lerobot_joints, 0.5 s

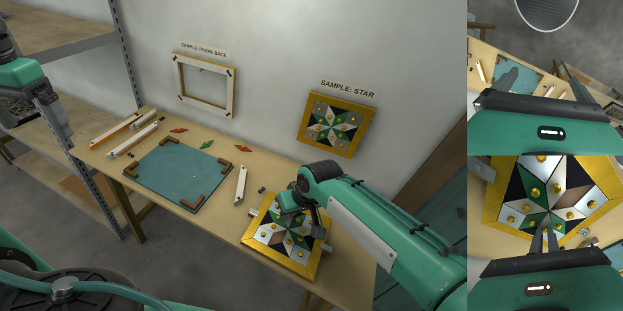R joints 52 87 -70 116 80 -60 3, 475 -466 774, 23 12 -97, -45 89 0, 11. L joints 112 27 -81 126 -63 94 -79, 356 49 1060, 0 0 -100, 0 100 0, 110. Torso joints 537. Camera 83 -368 1325, 72 12 -68, 20 -98 4
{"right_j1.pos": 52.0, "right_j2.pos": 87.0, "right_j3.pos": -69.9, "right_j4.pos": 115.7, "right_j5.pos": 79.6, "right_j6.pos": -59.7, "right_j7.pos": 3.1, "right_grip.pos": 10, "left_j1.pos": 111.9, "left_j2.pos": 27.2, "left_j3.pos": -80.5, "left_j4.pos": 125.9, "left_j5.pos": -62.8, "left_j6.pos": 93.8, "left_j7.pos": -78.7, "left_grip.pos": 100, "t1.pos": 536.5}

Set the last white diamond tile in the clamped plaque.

{"right_j1.pos": 51.5, "right_j2.pos": 86.9, "right_j3.pos": -70.2, "right_j4.pos": 115.4, "right_j5.pos": 79.4, "right_j6.pos": -59.0, "right_j7.pos": 3.1, "right_grip.pos": 20, "left_j1.pos": 111.9, "left_j2.pos": 27.1, "left_j3.pos": -80.5, "left_j4.pos": 125.9, "left_j5.pos": -62.8, "left_j6.pos": 93.8, "left_j7.pos": -78.7, "left_grip.pos": 100, "t1.pos": 536.5}
